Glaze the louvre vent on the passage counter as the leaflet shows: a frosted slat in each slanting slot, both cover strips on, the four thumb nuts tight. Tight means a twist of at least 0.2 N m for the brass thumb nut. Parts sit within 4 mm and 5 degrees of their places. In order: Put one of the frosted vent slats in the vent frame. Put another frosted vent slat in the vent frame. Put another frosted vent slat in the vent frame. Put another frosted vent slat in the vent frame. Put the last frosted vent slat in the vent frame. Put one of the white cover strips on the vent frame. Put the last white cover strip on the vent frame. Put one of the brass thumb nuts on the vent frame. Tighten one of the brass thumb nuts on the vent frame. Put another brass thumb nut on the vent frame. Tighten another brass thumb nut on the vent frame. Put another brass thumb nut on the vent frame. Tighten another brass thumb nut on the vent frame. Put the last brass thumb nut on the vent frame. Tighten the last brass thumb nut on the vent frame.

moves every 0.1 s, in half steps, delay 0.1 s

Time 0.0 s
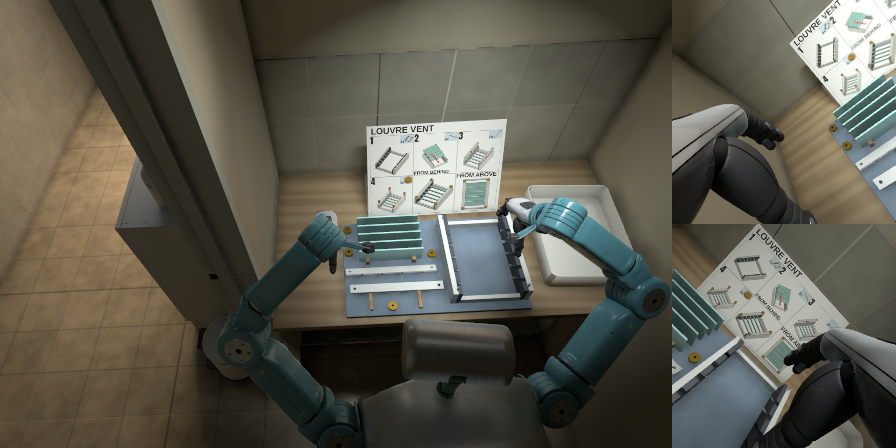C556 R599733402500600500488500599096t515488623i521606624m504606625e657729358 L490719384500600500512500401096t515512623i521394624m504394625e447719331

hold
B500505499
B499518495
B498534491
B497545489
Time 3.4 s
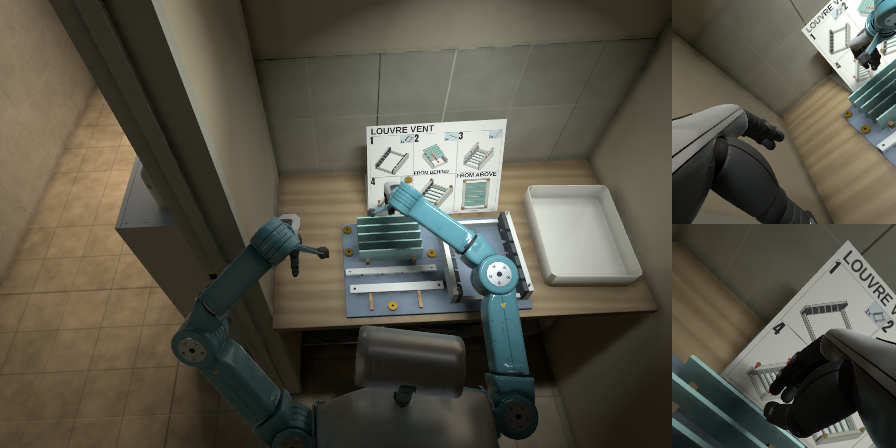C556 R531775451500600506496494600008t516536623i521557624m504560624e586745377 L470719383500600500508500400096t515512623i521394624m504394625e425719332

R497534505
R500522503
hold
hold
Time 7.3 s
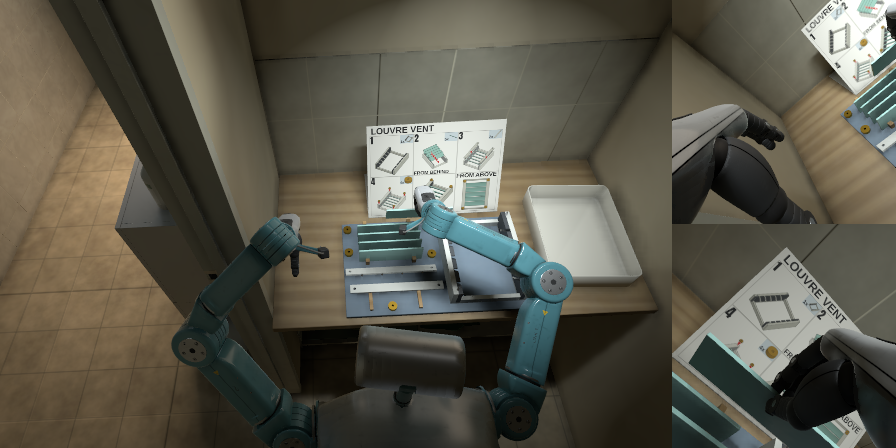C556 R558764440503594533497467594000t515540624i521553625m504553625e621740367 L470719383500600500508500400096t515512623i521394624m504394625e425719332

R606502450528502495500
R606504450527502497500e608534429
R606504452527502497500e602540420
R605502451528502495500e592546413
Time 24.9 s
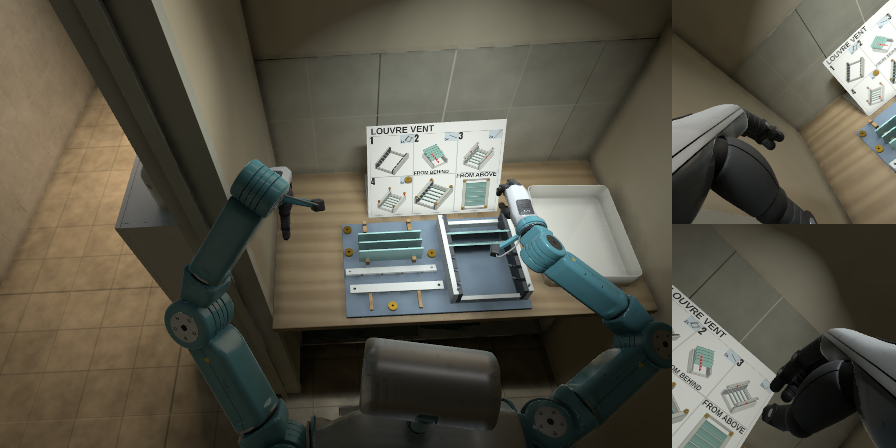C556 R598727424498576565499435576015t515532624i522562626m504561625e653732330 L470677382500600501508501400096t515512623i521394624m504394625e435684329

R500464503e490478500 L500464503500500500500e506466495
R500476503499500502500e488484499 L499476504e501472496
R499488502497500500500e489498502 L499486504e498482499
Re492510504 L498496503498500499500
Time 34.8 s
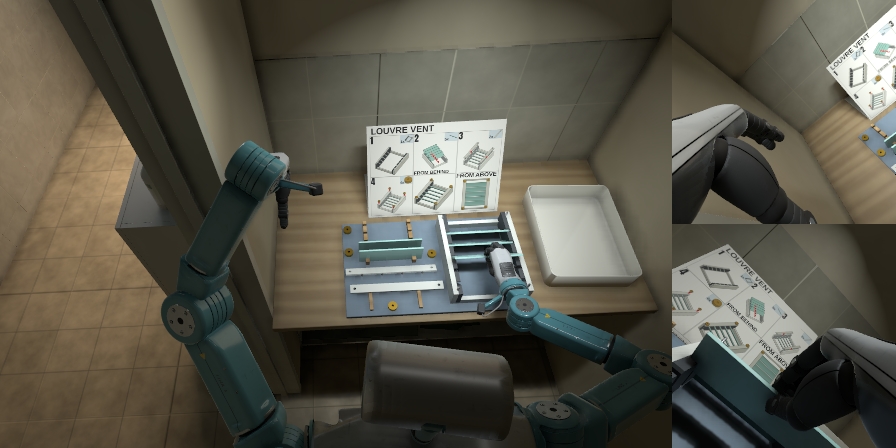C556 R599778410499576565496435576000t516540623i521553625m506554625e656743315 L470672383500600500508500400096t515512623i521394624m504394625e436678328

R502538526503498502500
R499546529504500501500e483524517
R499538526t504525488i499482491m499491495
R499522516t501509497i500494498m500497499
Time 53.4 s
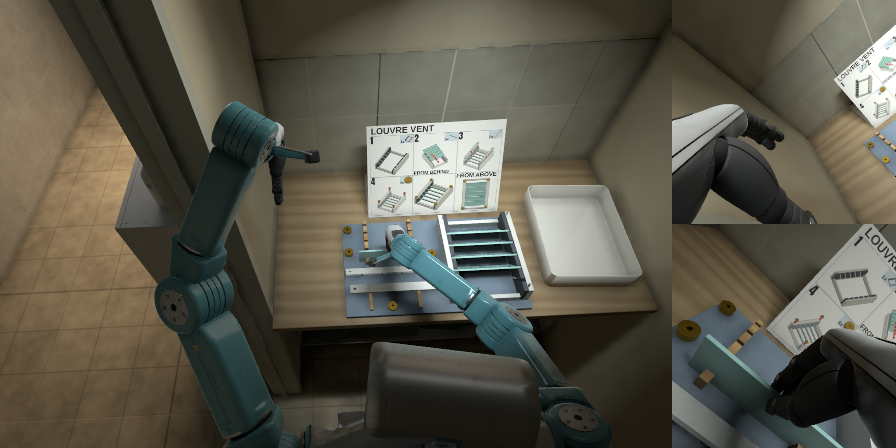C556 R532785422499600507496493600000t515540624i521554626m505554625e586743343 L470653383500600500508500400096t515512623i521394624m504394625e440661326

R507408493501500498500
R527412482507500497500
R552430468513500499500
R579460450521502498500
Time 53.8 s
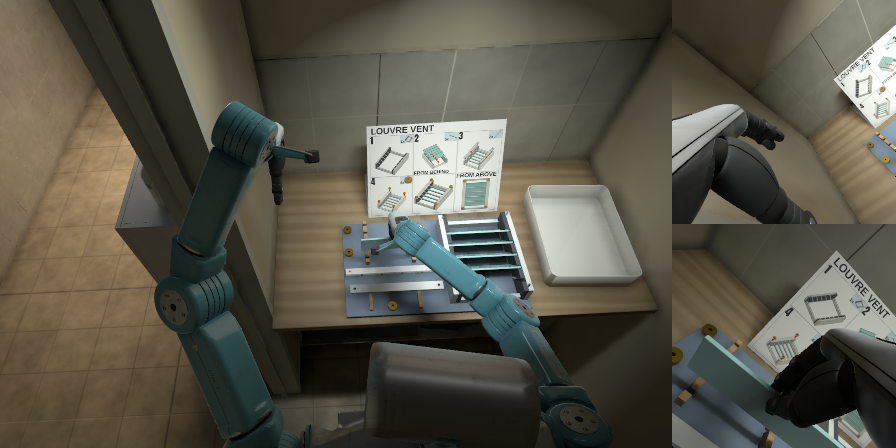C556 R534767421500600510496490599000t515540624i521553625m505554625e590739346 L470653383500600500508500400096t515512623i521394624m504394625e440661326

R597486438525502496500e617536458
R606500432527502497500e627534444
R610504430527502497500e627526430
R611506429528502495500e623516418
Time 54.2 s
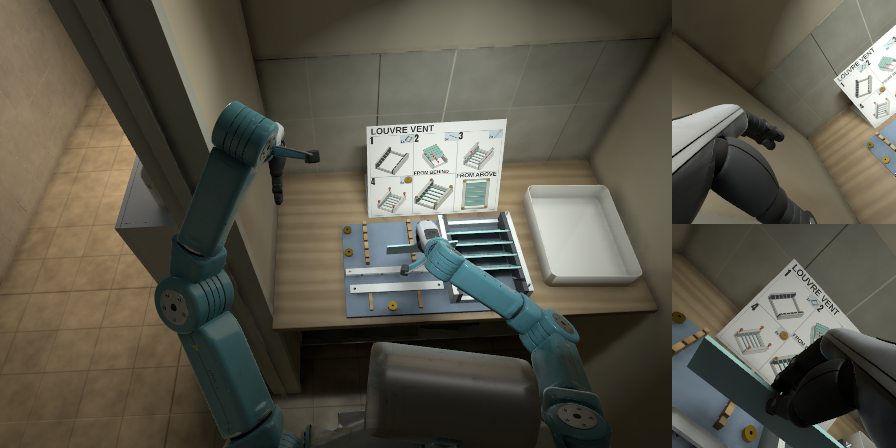C556 R556761407502595530497470595000t515540624i521553625m505554625e620747334 L470653383500600500507500400096t515512623i521394624m504394625e440661326

R610504430528502495500e621502407
R610504430528502495500e618486397
R610506430529502496500e616466390
R608506429529502496500e607442389
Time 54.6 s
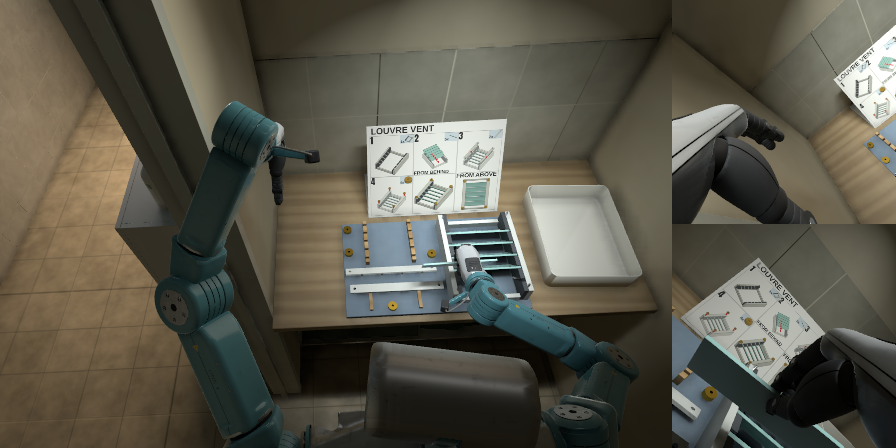C556 R579761393506587550497450587000t515540624i521553625m505554625e645744312 L470653383500600500508500400096t515512623i521394624m504394625e440661326

R600508433527502497500e590424399
R571520454519502497500
R540538477511500498500
R520542499504500498500
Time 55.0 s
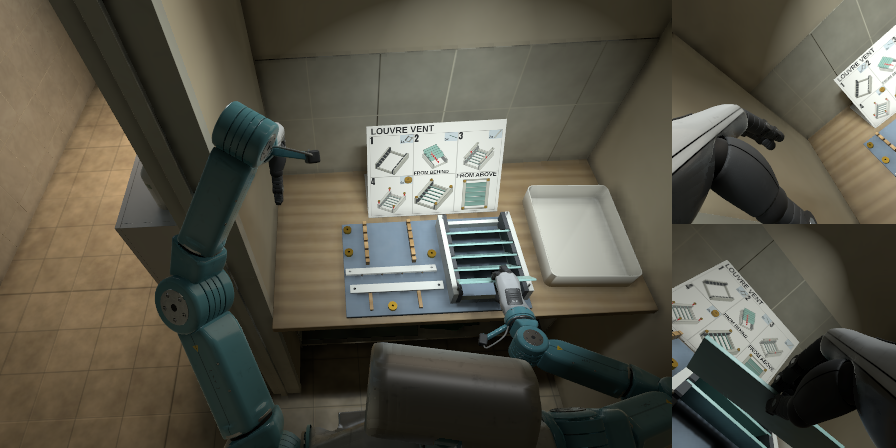C556 R597764382508577564496436577000t515540624i521553625m505554625e658733296 L470653383500600500508500400096t515512623i521394624m504394625e440661325

R509532511
R502518511
hold
hold
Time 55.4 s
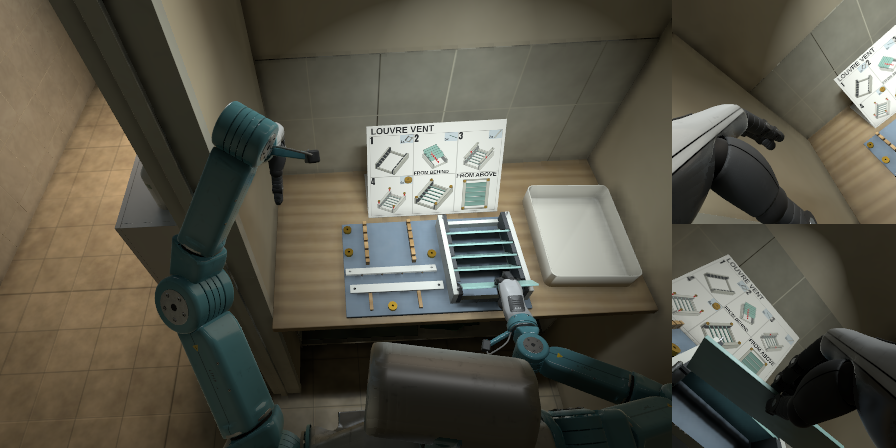C556 R599770383509576565496436576000t515540624i521553625m505554625e657734296 L470653383500600500508500400096t515512623i521394624m504394625e440661326

hold
R500500503498502503500
R501502506494502505500
R501506508
R500510510499500502500
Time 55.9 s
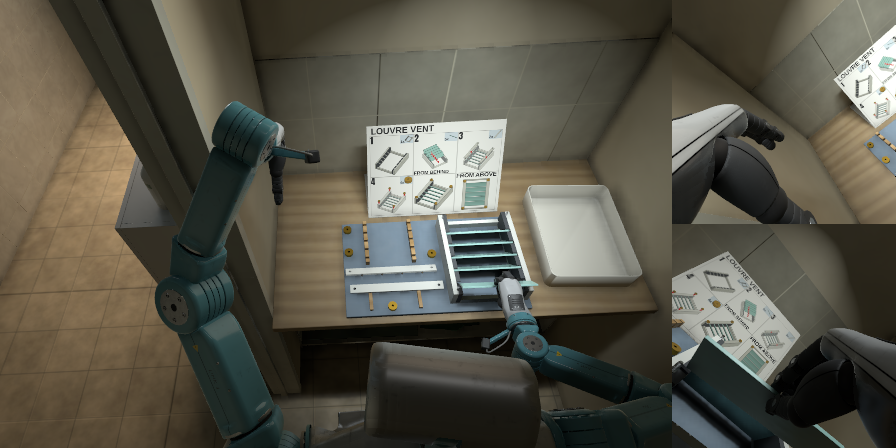C556 R599770384508578562498438578000t515540624i521553625m505554625e657735296 L470653383500600500508500400096t515512623i521394624m504394625e440661326

R498514510
R498516510
R496514509500498500500
R495512507500496503500
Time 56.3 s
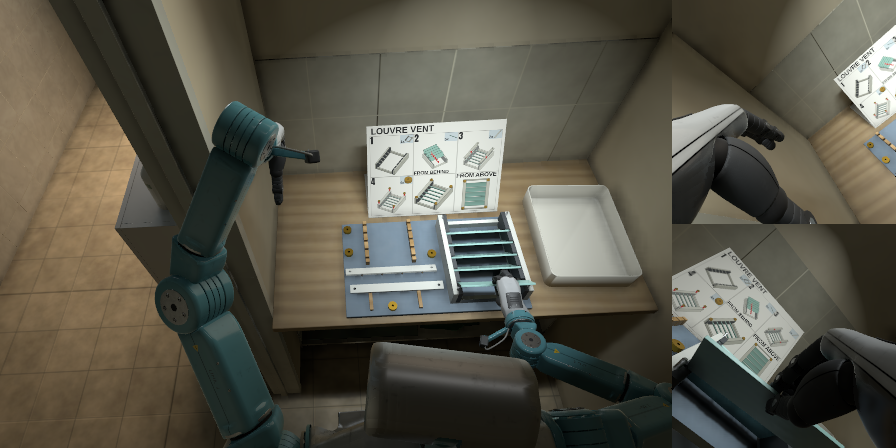C556 R598774386507578562498438578000t515540624i521553625m505554625e656737297 L470653383500600500508500400096t515512623i521394624m504394625e440661326

R498512506500494507500
R504512508499494509500
R506514512500494510500
R506518512500494510500
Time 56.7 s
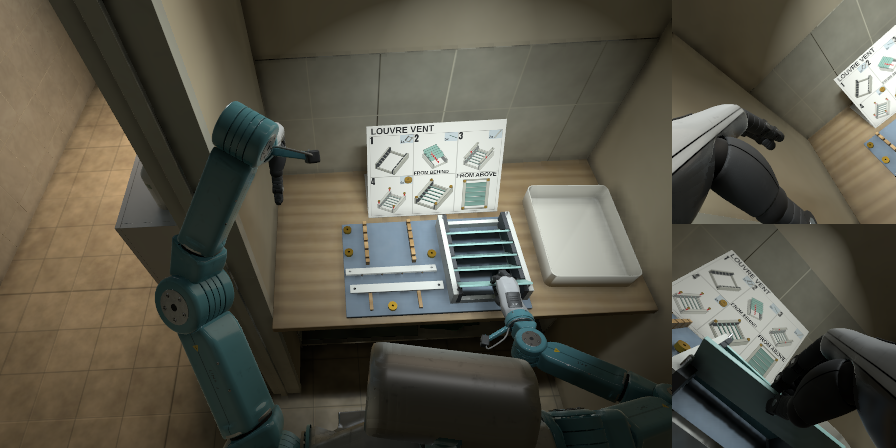C556 R598776387502578562498438578000t515540624i521553625m505554625e656737296 L470653383500600500508500400096t515512623i521394624m504394625e440661326

R504514508
hold
hold
hold
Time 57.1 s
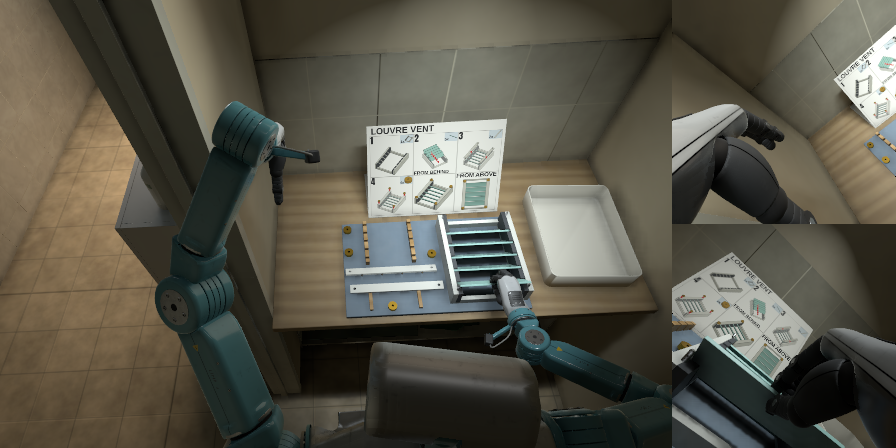C556 R599778389497578562499438578000t515540624i521553625m505554625e656737296 L470653383500600500508500400096t515512623i521394624m504394625e440661326

R501518513500500503500
R502538526
R501544530
R499538526t504527487i498481491m500491495
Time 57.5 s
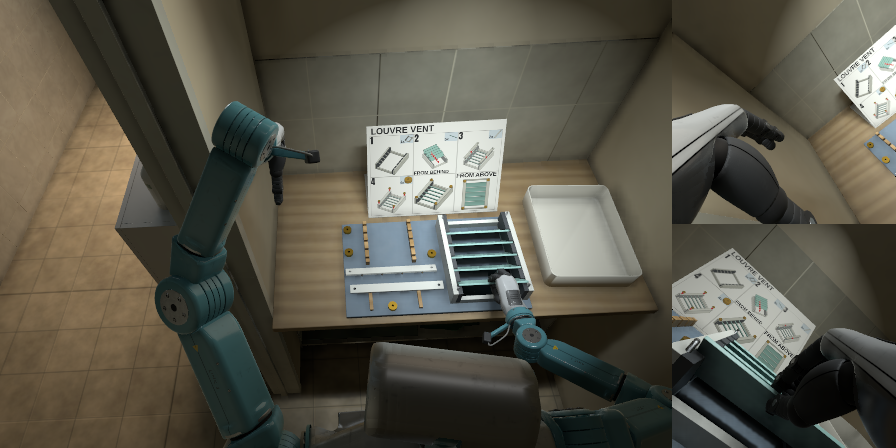C556 R599785394496578563499437578000t515540624i521553625m505554625e653742297 L470653383500600500508500400096t515512623i521394624m504394625e440661326

R499522516t501510497i499493498m500497499
Rt500499500i500501500m500501500
R500500500t500499500i500501500m500501500
Rt500499499i500502499m500502499
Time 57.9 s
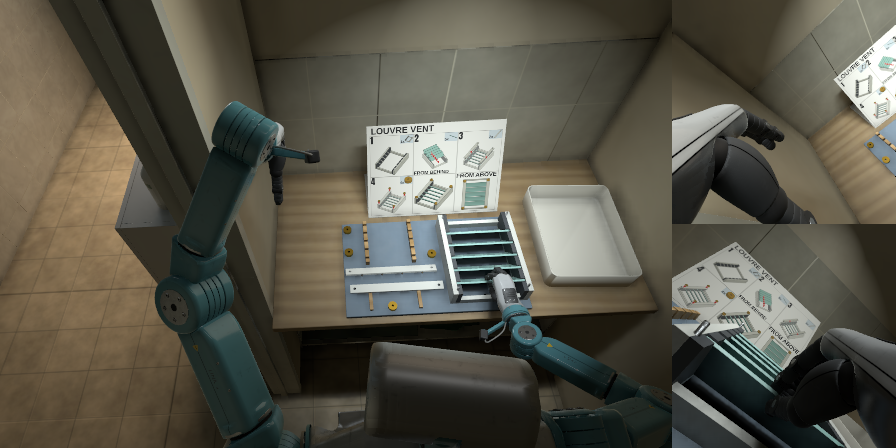C556 R599787396496578563499437578003t515538625i521555626m505556625e651744297 L470653383500600500508500400096t515512623i521394624m504394625e440661326

Rt500499500i500502500m500502500
Rt500495500i500506500m500505500
Rt500494500
Rt500496500m499503500
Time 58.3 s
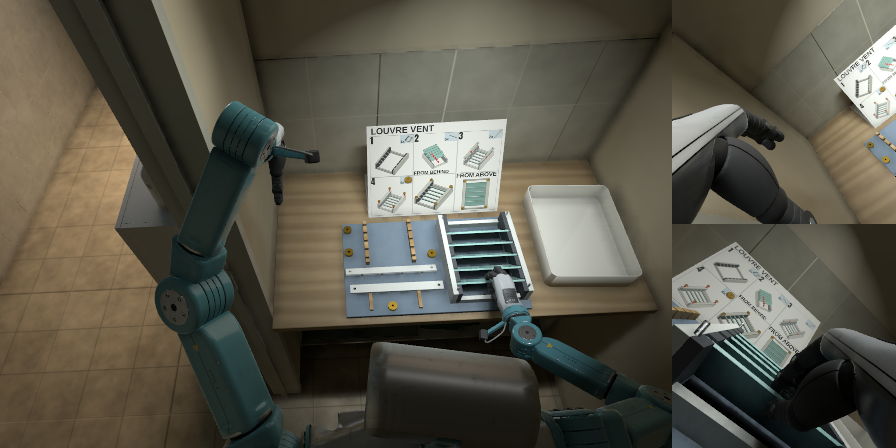C556 R599787396496578563499437578011t515534625i521560626m505560625e651744297 L470653383500600500508500400096t515512623i521394624m504394625e440661326

hold
hold
hold
R498482489e512480501
R495462479
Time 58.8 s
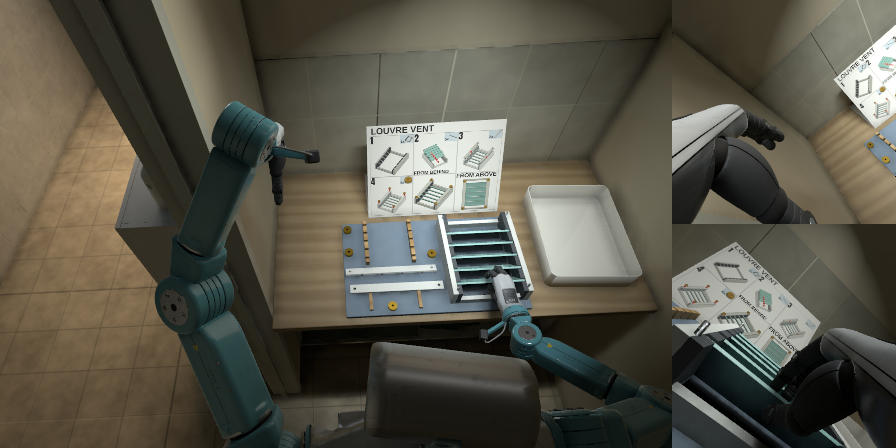C556 R599786395496578563499437578014t515532625i522562626m504561625e652743297 L470653383500600500508500400096t515512623i521394624m504394625e440661326

R483442486496500499500
R463436496490500500500
R435450506486498500500
R411470509482498497500
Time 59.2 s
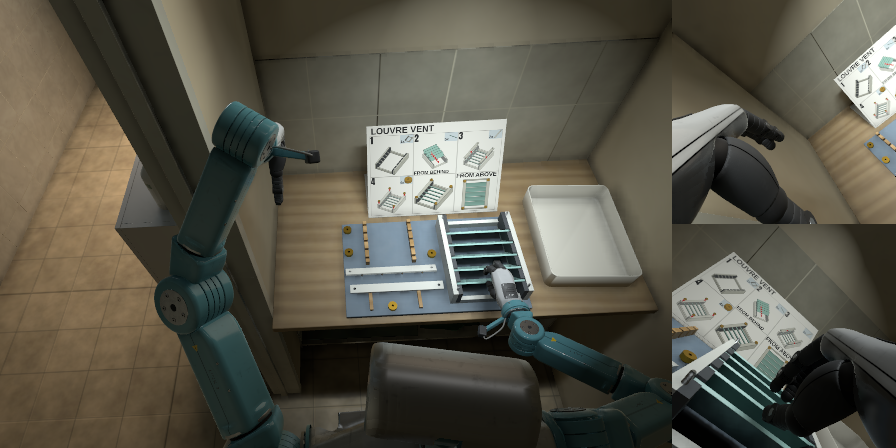C556 R591775393495582558499442582014t515532625i522562626m504561625e652740302 L470653383500600500508500400096t515512623i521394624m504394625e440661326

R394486509478500497500
R385492510475500497500e414548584
R382496512475498497500e402538588
R382496512475498497500e391528583
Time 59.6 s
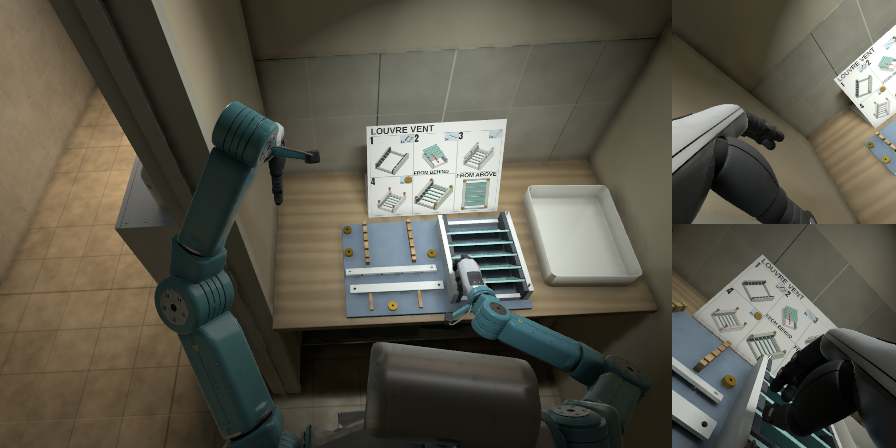C556 R568773395497590543498457590014t515532625i522562626m504561625e635750319 L470653383500600500508500400096t515512623i521394624m504394625e441661326

R383498511475500497500e382518574
R383502511475500497500e382508564
R393518510477500498500e391506548
R409534507481500499500e409506529
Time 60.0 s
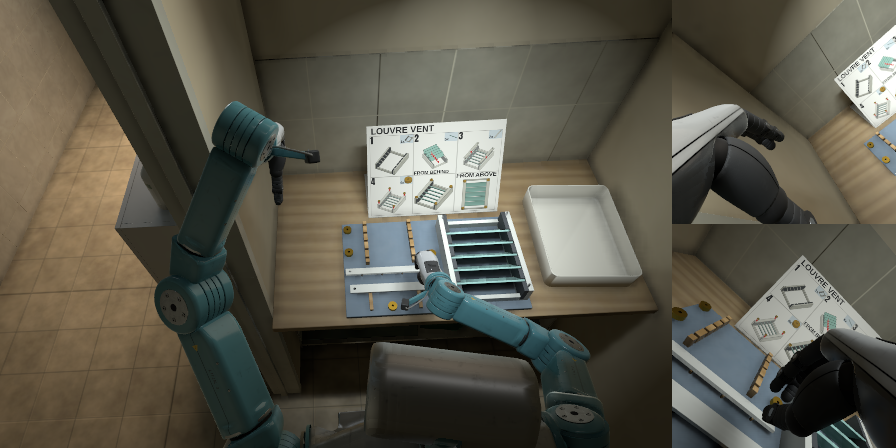C556 R543775397499597526497474597014t515532625i522562626m504561625e611752333 L470653383500600500508500400096t515512623i521394624m504394625e440661326

R439546506488500499500
R468548504493498500500
R488544504
R495534507
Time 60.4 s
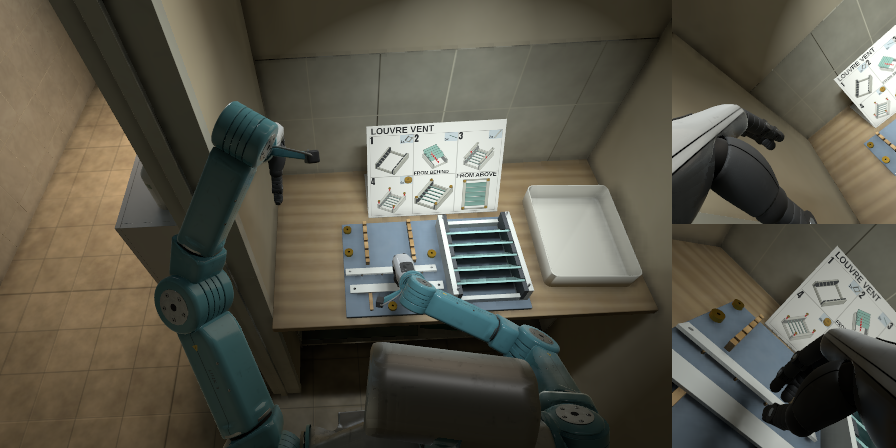C556 R535784398499598519496481598014t515532625i522562626m504561625e602754334 L470653383500600500508500400096t515512623i521394624m504394625e440661326

R498520503
hold
hold
hold
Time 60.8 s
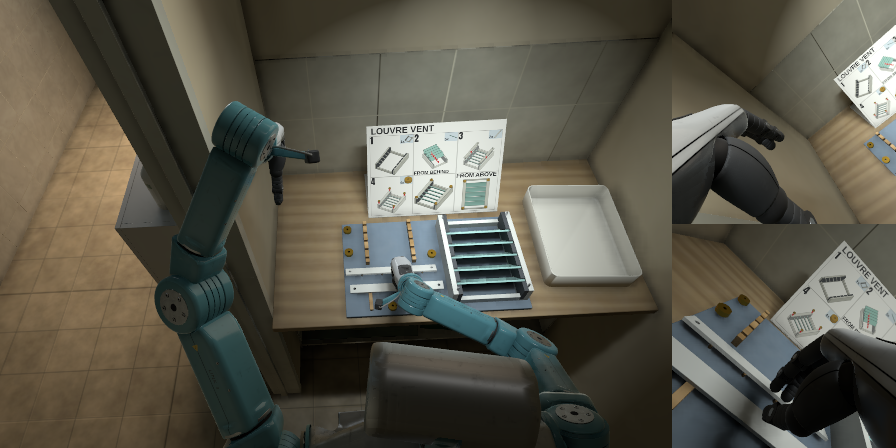C556 R534787399499598519496481598014t515532625i522562626m504561625e601755333 L470653383500600500508500400096t515512623i521394624m504394625e440661326

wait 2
Rt500499500i499502500
Rt500490502i499513502m500494496
Rt500474502i497529502m501482476
Rt500462499i495536499m502482460
Rt501465497i495531496m502489460
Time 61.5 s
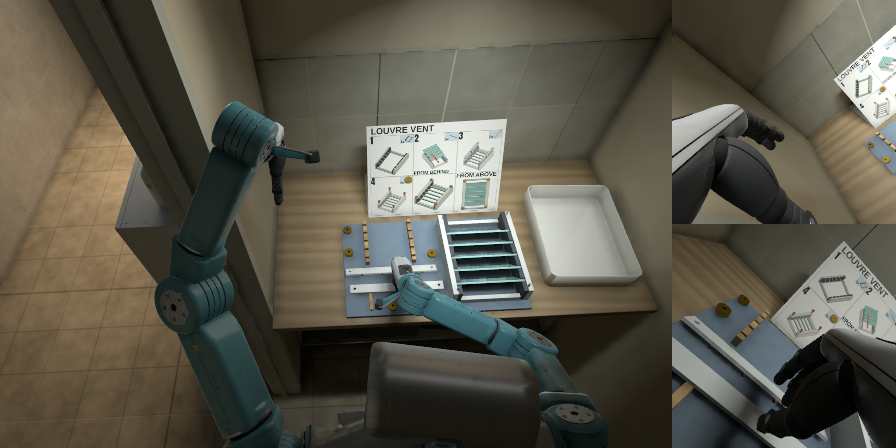C556 R534787399499598519496481598041t515511627i519588628m505544602e601755333 L470653383500600500508500400096t515512623i521394624m504394625e440661326

Rm501500473
Rm500501487
Rm500501494
Rm500500498
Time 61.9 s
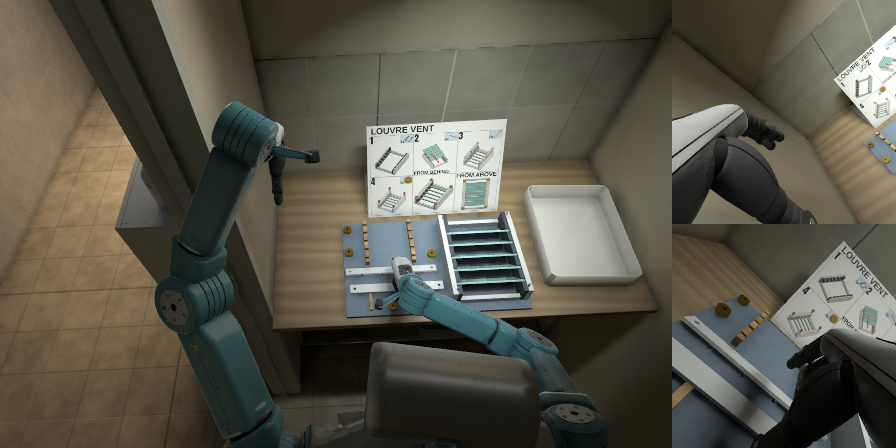C556 R534787399499598519496481598071t516489623i515605624m506543575e601755333 L470653383500600500508500400096t515512623i521394624m504394625e440661326

R500508500t500509501i500495501
R500524497t500515501i500489501
R500536497t500515499i500488501
R500536500500502500500t500511494i500487495
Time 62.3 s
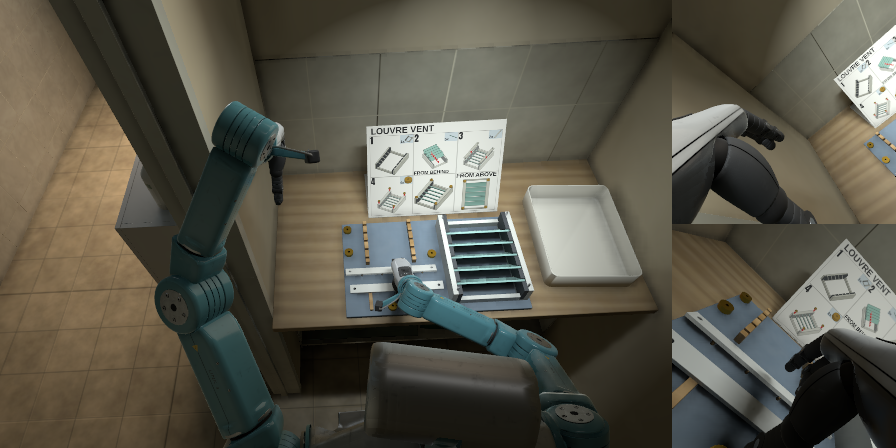C556 R534790398499598519496481598056t516499625i516597625m506544574e601756332 L470653383500600500508500400096t515512623i521394624m504394625e440661326

R500524503t500510488i500487488
R500512503t500511484i500487483
Rt501510487i501490487
Rt501511492i501490493
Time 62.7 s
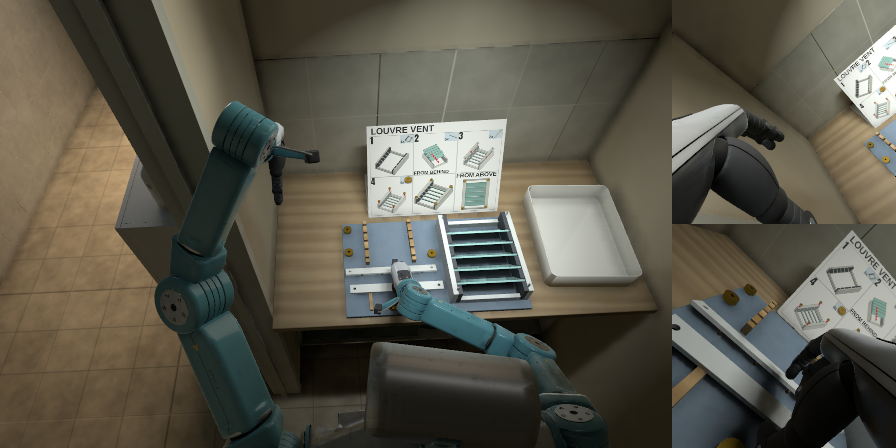C556 R534794399499598519497481598033t516514611i516579611m506544574e601758331 L470653383500600500508500400096t515512623i521394624m504394625e440661326

Rt500502498i500500501
Rt500503500i500498500
Rt499500500i500498499
Rt500505498i501492496m500500498
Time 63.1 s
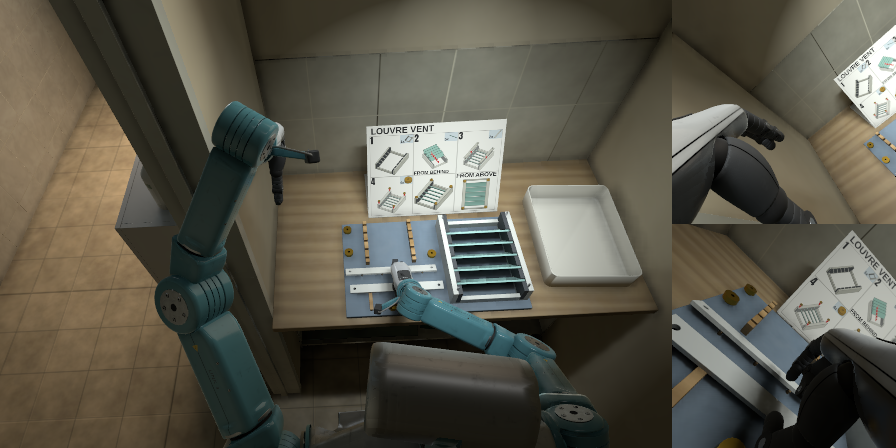C556 R534794399499598519497481598024t516520607i516574608m506544574e601758331 L470653383500600500508500400096t515512623i521394624m504394625e440661326

Rt500502499i500497499m500501500
Rt501500500i500501501m500500501
R500502500491500499500t500498501m500500501
R501506498480500498500
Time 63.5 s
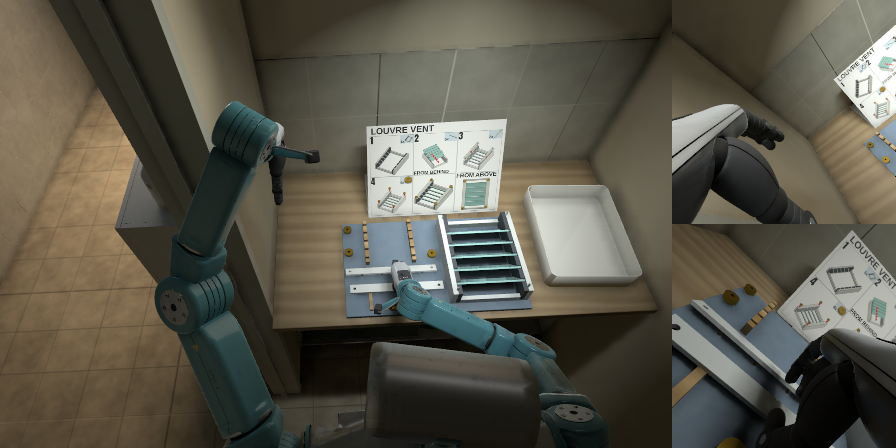C556 R534795399499599517497483599022t517521606i517572608m506544575e600757331 L470653383500600500508500400096t515512623i521394624m504394625e440661326

R500510500474500499500i500501500
R500516500477500498500e489486516
R498520499484500499500
R501522498
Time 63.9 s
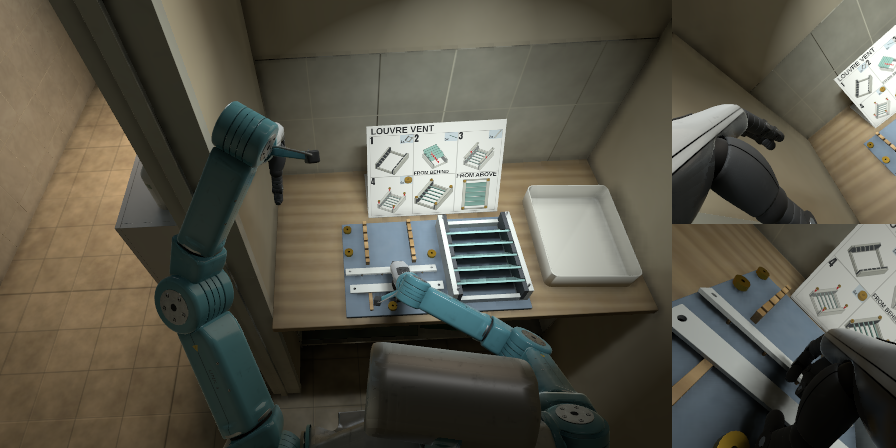C556 R534798398501600501497499600023t516521607i517573608m506544574e598755334 L470653383500600500508500400096t515512623i521394624m504394625e440661326

R501518498
hold
hold
Rt500502500i500498500
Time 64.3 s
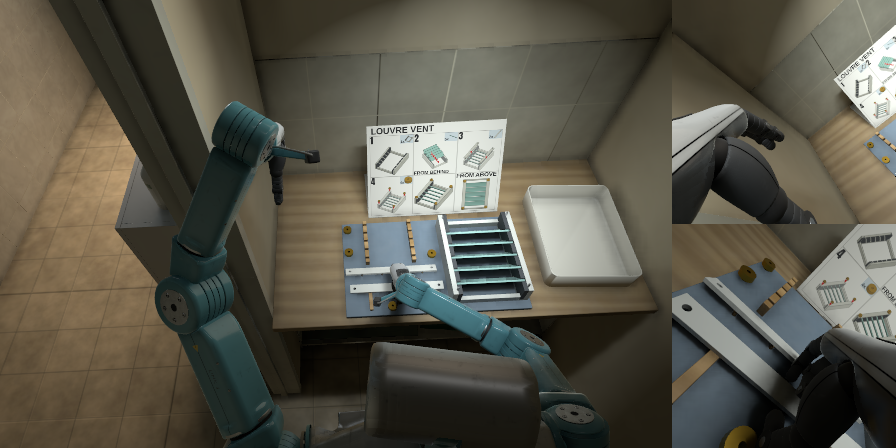C556 R534800398500600500497500600023t516521607i517573608m506544574e597756333 L470653383500600500508500400096t515512623i521394624m504394625e440661326

Rt501505500i501495500
hold
Ri501495500
Rt500502500i500495500
Rt500502500i500495500
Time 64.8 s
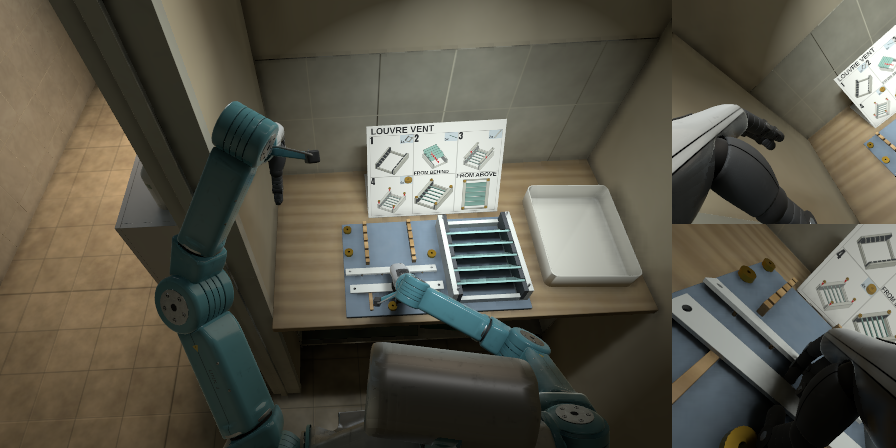C556 R534800398500600500497500600015t517525607i518567608m506544574e597756333 L470653383500600500508500400096t515512623i521394624m504394625e440661326

Rt500502500i499500500
Rt500501500i500499500
Rt500502499i501496498m500500499
Rt501506497i502491496m500500497
Rt501509496i502489495
Rm500500497
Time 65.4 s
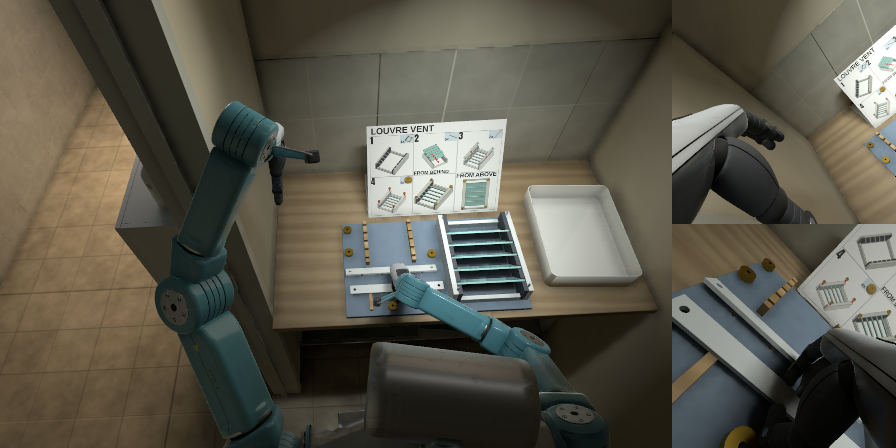C556 R535800398500600500497500600011t517528606i518563607m506544572e597756333 L470653383500600500508500400096t515512623i521394624m504394625e440661326

Rt501510496i502489495m500500497
Ri502489496m500500497
Rm500500497
R500498500m500500497
R499478502
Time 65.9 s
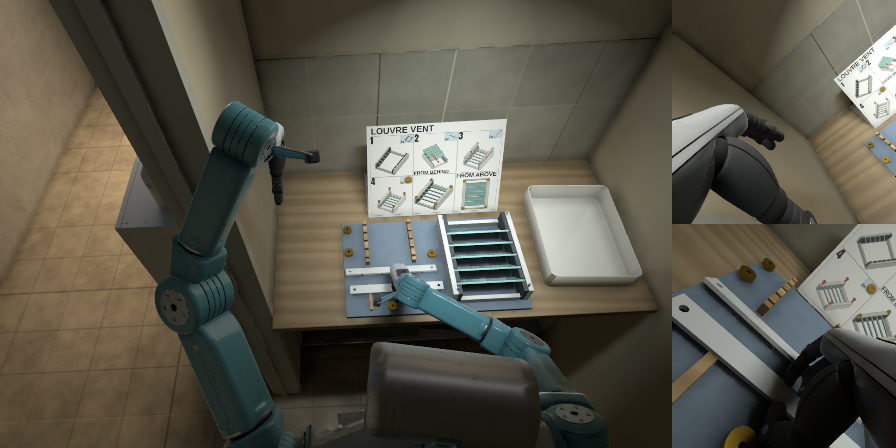C556 R535800398500600500497500600010t518529606i518564608m506544568e597756333 L470653383500600500508500400096t515512623i521394624m504394625e440661326

R499452502i501488494m500500497
R502424501
R509410501500504500500t500509496i502488494m500500497
R530412509500516500500
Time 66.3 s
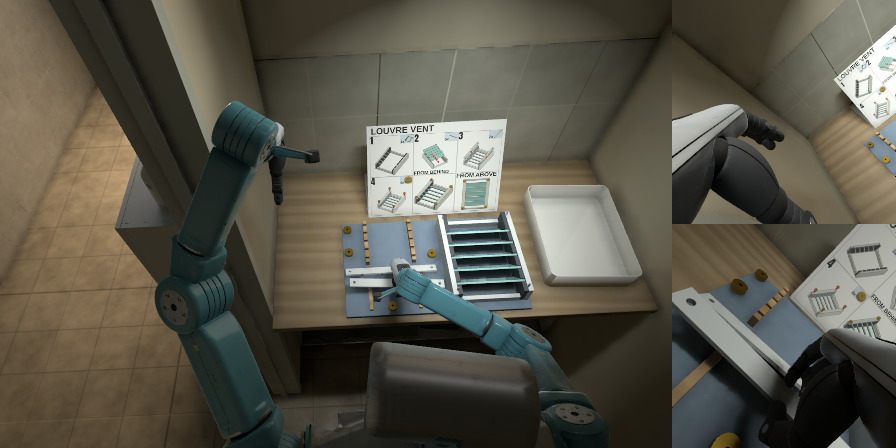C556 R535788398500600501497499600010t518529606i518564608m506544565e598752337 L470653383500600500508500400096t515512623i521394624m504394625e440661326

R556430515498528499500e519474518
R583458524497542500500m500501499e529480511
R608482531500554500500
R618496534500560500500
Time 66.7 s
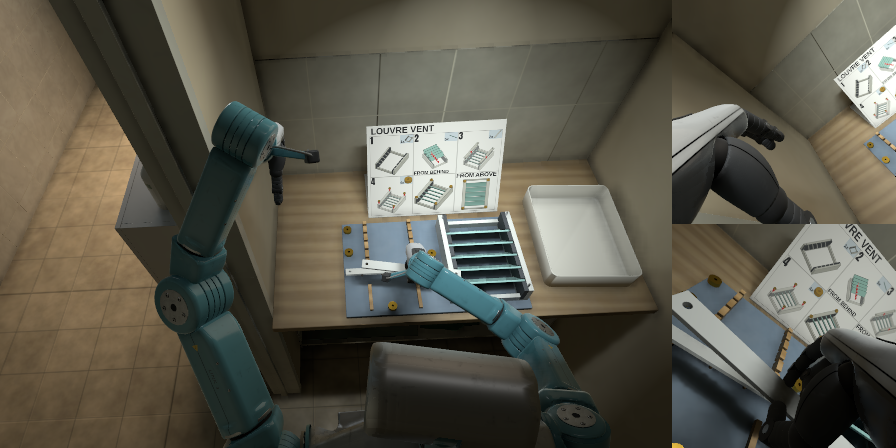C556 R549776402500600500522500598010t518529606i518564608m506544563e604748339 L470653383500600500508500400096t515512623i521394624m504394625e440661326

R621500533500562500500
R622500534498564499500
R620500535498562499500e521484505
R620498535500562500500e520480509
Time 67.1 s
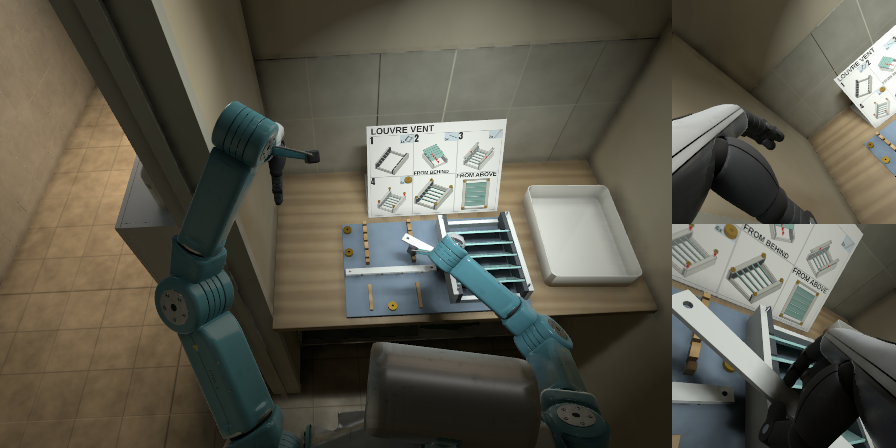C556 R571776408499600500558501581011t518529606i518564608m506545563e608748338 L470653383500600500508500400096t515512623i521394624m504394625e440661326

R622498534501562498500e514478512
R622500534501562498500e507474515
R620500535500562500500e501466520
R609500530500556500500
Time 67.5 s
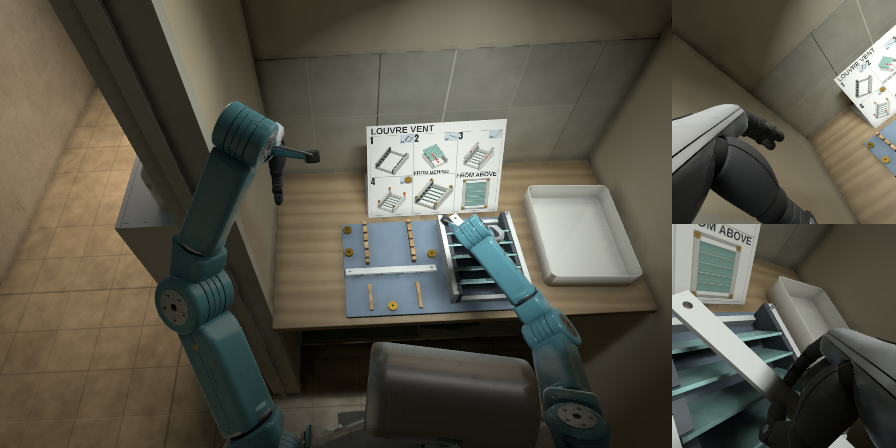C556 R601776415499600500591501542011t518529606i518564608m506545563e611741341 L470653383500600500508500400096t515512623i521394624m504394625e440661326

R594500526501548498500
R571500520501538498500
R550502516501526498500
R531512512501516498500
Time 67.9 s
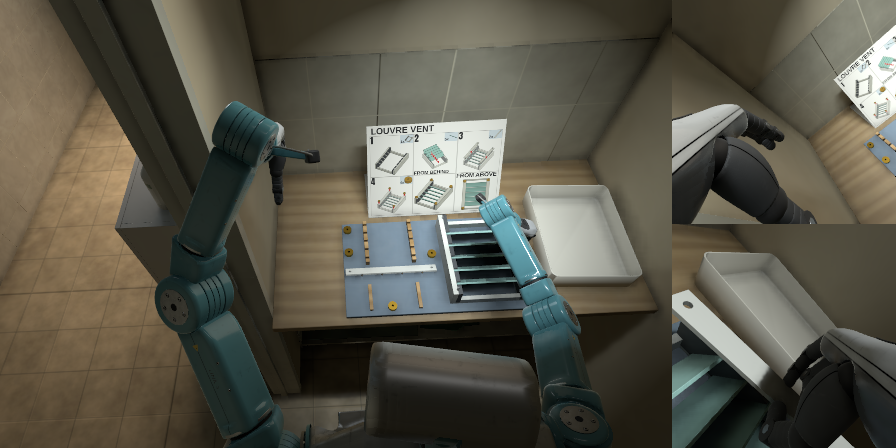C556 R618776420498600500599502512011t518529606i518564608m506545563e609735345 L470653383500600500508500400096t515512623i521394624m504394625e440661326

R517524507501508498500
R506520502
R500508500500500500500
R500500500
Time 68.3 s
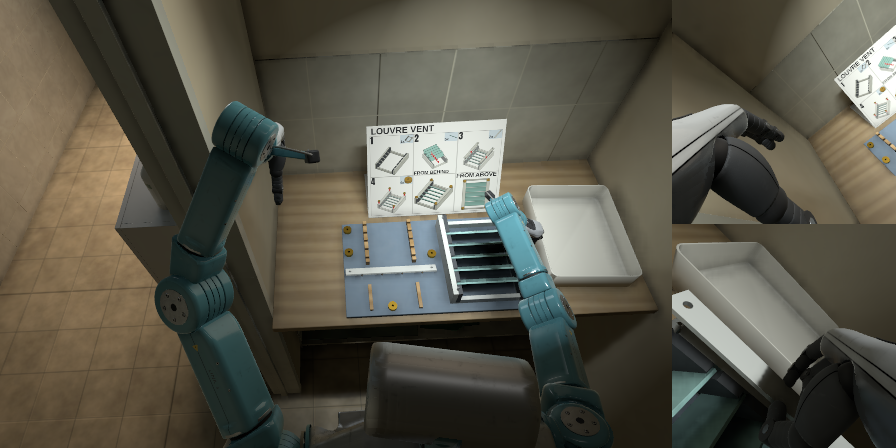C556 R622780421499600500600501504011t518529606i518564608m506545563e607733347 L470653383500600500508500400096t515512623i521394624m504394625e440661326

hold
hold
R499508502497500498500
R500520503492498497500
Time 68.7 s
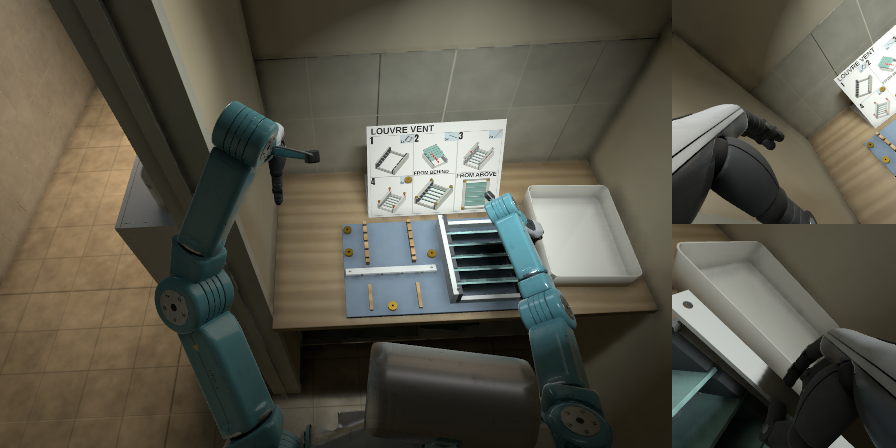C556 R623781421499600499600501504011t518529606i518564608m506545563e606732347 L470653383500600500508500400096t515512623i521394624m504394625e440661326

R500518503494498498500
R500510503
R500506500
R500506500
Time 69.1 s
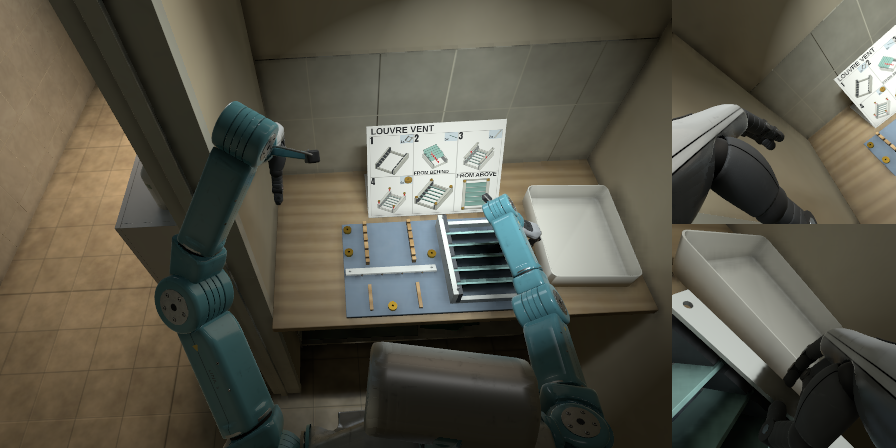C556 R623784422500600496600500505011t518529606i518564608m506545563e603730349 L470653383500600500508500400096t515512623i521394624m504394625e440661326

R500506500
R500504500
hold
R500502500
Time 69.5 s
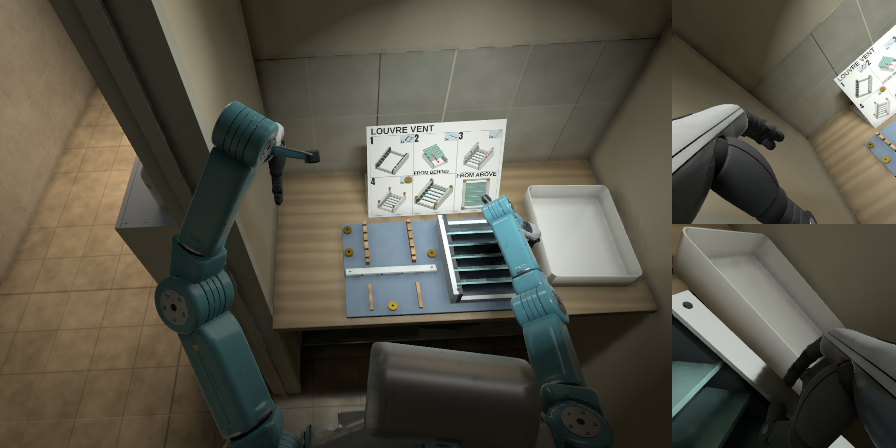C556 R623785422500600497600500505011t518529606i518564608m506545563e603731349 L470653383500600500508500400096t515512623i521394624m504394625e440661326

hold
hold
R500502500
R500506500
R500510500
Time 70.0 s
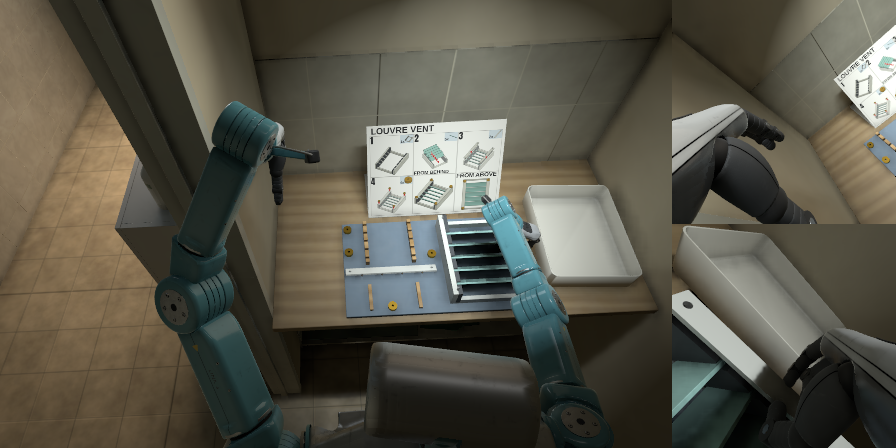C556 R623785422500600497600500505011t518529606i518564608m506545563e602731349 L470653383500600500508500400096t515512623i521394624m504394625e440661326

R500508500
R500504500
R500502500
hold
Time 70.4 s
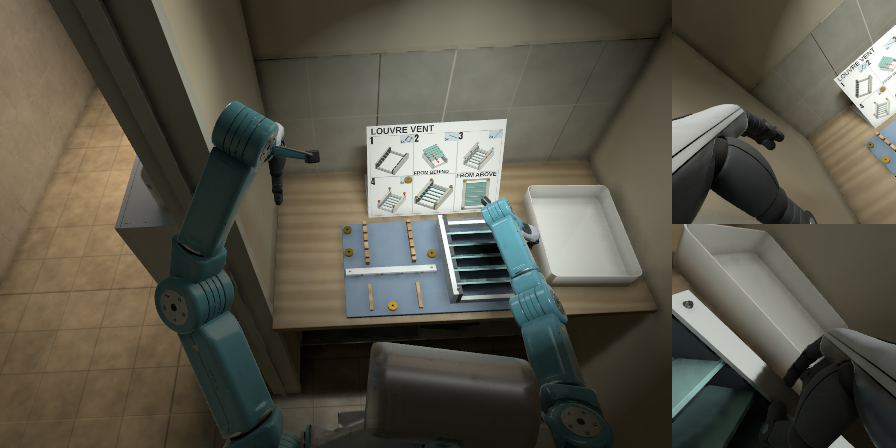C556 R623787422500600497600500505011t518529606i518564608m506545563e602731349 L470653383500600500508500400096t515512623i521394624m504394625e440661326

hold
Rt500506497i502491495
Rt500502499i501497499
Rt500499500i500501500
Rt500498500
R500500500t500497500i500501499
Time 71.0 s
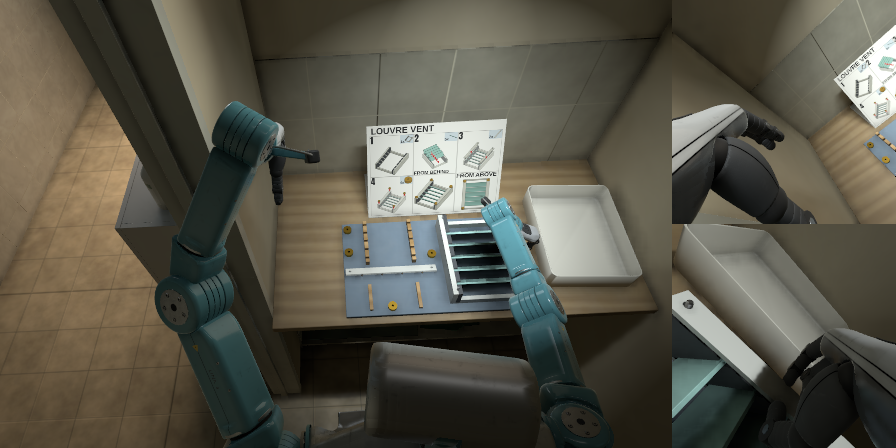C556 R623787422500600497600500505012t518528607i518566609m506545563e602731349 L470653383500600500508500400096t515512623i521394624m504394625e440661326

Ri500502500
Rt499494501i499506499m500500502
Rt499494500i499508500m500499506
Ri499505499
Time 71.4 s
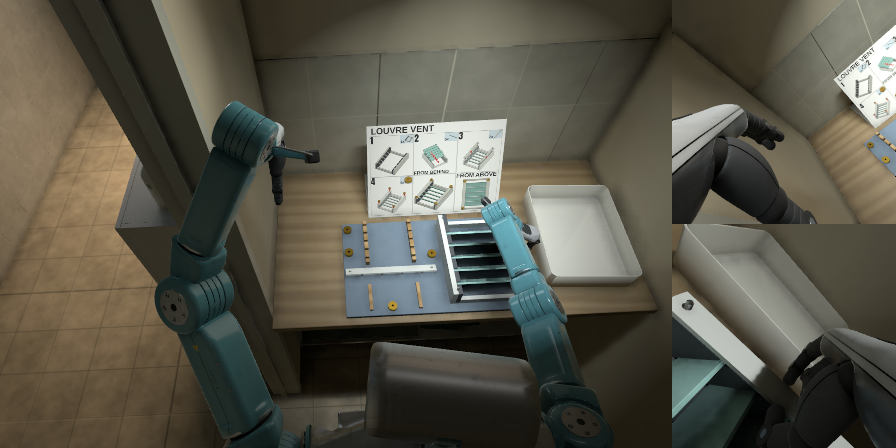C556 R623787422500600497600500505019t517523607i517569608m506545564e602731349 L470653383500600500508500400096t515512623i521394624m504394625e440661326

Rt499499499m500500506
Rm500500506
Rm500500505
hold
